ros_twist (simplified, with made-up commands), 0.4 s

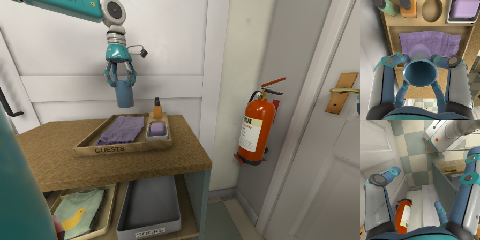R 433 -71 170, 0 -1 -100, 0 100 -1, 98, tips 0 -56 123, 96 0 108, 0 56 123, -96 0 108. L 347 553 182, -1 0 -100, 13 -99 -1, 57, tips 0 36 123, 36 0 123, 0 -34 123, -36 0 123. Base. Head 43 20. Camera 145 64 209, 69 64 -34, 68 -73 0

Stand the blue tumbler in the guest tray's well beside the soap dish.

right_twist: {linear: {x: 0.000, y: 0.000, z: 0.000}, angular: {x: 0.00, y: 0.00, z: 0.00}}
right_gripper: {position: 0.099}
right_thumb: {thumb_x: 0.000, thumb_y: 0.000, thumb_z: 0.000}
right_index: {index_x: 0.000, index_y: 0.000, index_z: 0.000}
right_middle: {middle_x: 0.000, middle_y: 0.000, middle_z: 0.000}
right_ring: {ring_x: 0.000, ring_y: 0.000, ring_z: 0.000}
left_twist: {linear: {x: 0.133, y: -0.176, z: -0.005}, angular: {x: 0.00, y: 0.00, z: 0.00}}
left_gripper: {position: 0.042}
left_thumb: {thumb_x: 0.000, thumb_y: 0.000, thumb_z: 0.000}
left_index: {index_x: 0.000, index_y: 0.000, index_z: 0.000}
left_middle: {middle_x: 0.000, middle_y: 0.000, middle_z: 0.000}
left_ring: {ring_x: 0.000, ring_y: 0.000, ring_z: 0.000}
cmd_vel: {linear: {x: 0.000, y: 0.000}, angular: {z: 0.000}}
head: {pan: 0.00, tilt: 0.00}
